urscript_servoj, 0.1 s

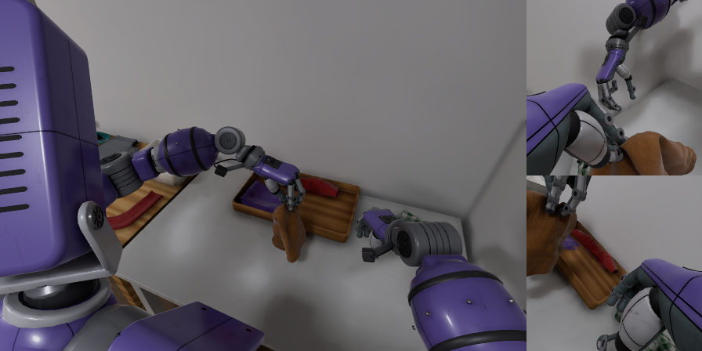R joints 71 86 -35 113 89 -48 -1, 510 -338 945, 16 7 -98, 89 42 17, 40, tips 15 19 124, 24 74 125, 6 75 125, -10 40 66. L joints 113 17 -72 81 110 -52 -36, 528 -146 984, 0 -37 -93, 0 93 -37, 0, tips 11 -37 125, 25 -45 124, 4 -50 126, -10 -44 55. Torso joints 342. Base. Camera 47 -301 1468, 71 34 -61, 41 -91 -3
servoj([1.2448, 1.5090, -0.6053, 1.9660, 1.5614, -0.8398, -0.0140]) # right
rq_move(148) # right
set_thumb([0.015, 0.019, 0.124]) # right
set_index([0.024, 0.074, 0.125]) # right
set_middle([0.006, 0.075, 0.125]) # right
set_ring([-0.010, 0.040, 0.066]) # right
servoj([1.9731, 0.2949, -1.2618, 1.4135, 1.9141, -0.9088, -0.6262]) # left
rq_move(255) # left
set_thumb([0.011, -0.037, 0.125]) # left
set_index([0.025, -0.045, 0.124]) # left
set_middle([0.004, -0.050, 0.126]) # left
set_ring([-0.010, -0.044, 0.055]) # left
set_torso([0.342])
set_base([0.000, 0.000, 0.0000])

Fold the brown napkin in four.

servoj([1.2440, 1.5126, -0.6053, 1.9679, 1.5647, -0.8385, -0.0146]) # right
rq_move(147) # right
set_ring([-0.010, 0.041, 0.065]) # right
servoj([1.9736, 0.2959, -1.2617, 1.4165, 1.9142, -0.9089, -0.6247]) # left
set_thumb([0.018, -0.062, 0.115]) # left
set_index([0.020, -0.037, 0.120]) # left
set_middle([0.005, -0.039, 0.119]) # left
set_base([0.048, 0.001, -0.0014])
